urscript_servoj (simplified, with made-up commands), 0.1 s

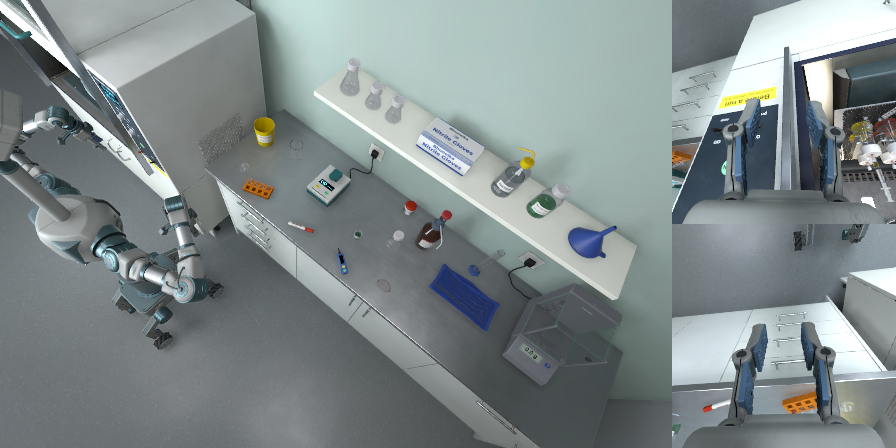R joints -36 106 68 136 -62 99 -114, 292 -296 169, 0 0 -100, 7 100 0, 36. L joints 109 98 -75 136 -76 96 -158, 312 384 158, 27 -9 -96, 31 95 0, 49. Torso joints 322. Base. Camera 122 -1055 1502, 41 21 -89, 63 -77 11
right: servoj([-0.6243, 1.8455, 1.1823, 2.3753, -1.0748, 1.7333, -1.9975])
right: rq_move(159)
left: servoj([1.8942, 1.7098, -1.3141, 2.3720, -1.3255, 1.6758, -2.7569])
left: rq_move(125)
set_torso([0.322])
set_base([0.000, 0.000, 0.0000])

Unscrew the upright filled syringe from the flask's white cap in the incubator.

right: servoj([-0.6242, 1.8444, 1.1824, 2.3753, -1.0752, 1.7337, -1.9986])
left: servoj([1.8945, 1.7093, -1.3139, 2.3725, -1.3253, 1.6758, -2.7559])
set_base([0.006, 0.062, 0.0001])
